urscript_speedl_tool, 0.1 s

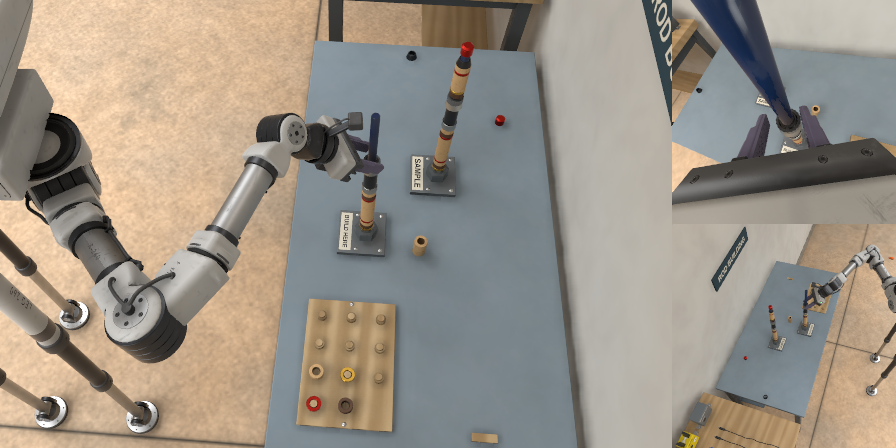R 65 971 696, 68 68 28, 38 0 -92, 43. Base. Camera 1267, 0 87 49, 100 0 0

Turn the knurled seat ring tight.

speedl(in_tool([-0.001, 0.005, -0.003, 0.78, -0.02, -0.70]), a=5)
rq_move(155)
set_base([0.000, 0.000, 0.00])
